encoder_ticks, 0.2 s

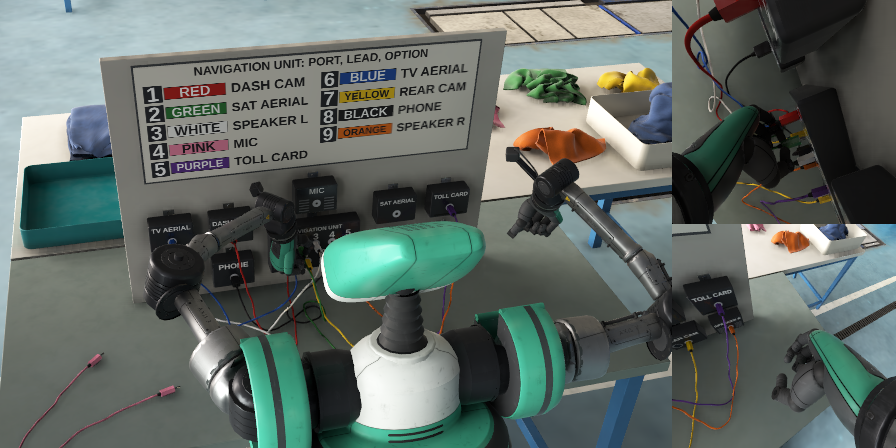R joints 145 92 -111 117 -98 91 -97, 457 -392 256, 12 40 -91, 62 -75 -25, 9, tips 18 30 106, 17 65 108, 7 43 74, -10 40 66, -22 39 59. L joints 110 25 -105 76 -77 62 -27, 640 12 127, 31 -77 -56, 6 -57 82, 2, tips 17 -34 106, 19 -57 107, 7 -46 62, -10 -43 56, -22 -42 51. Torso joints 204. Base. Camera -833 367 1272, 79 -23 -57, -25 -97 3
3703,3096,791,3384,928,3082,946,9,18,30,106,17,65,108,7,43,74,-10,40,66,-22,39,59,3300,2338,855,2909,1169,2758,1745,2,17,-34,106,19,-57,107,7,-46,62,-10,-43,56,-22,-42,51,204,0,0,2048

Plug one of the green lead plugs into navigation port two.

3703,3096,791,3383,928,3081,946,10,18,30,106,17,65,108,7,44,73,-10,40,65,-21,39,60,3299,2333,857,2900,1174,2764,1746,0,19,-45,101,21,-47,102,7,-46,63,-10,-43,55,-21,-42,51,204,0,0,2048
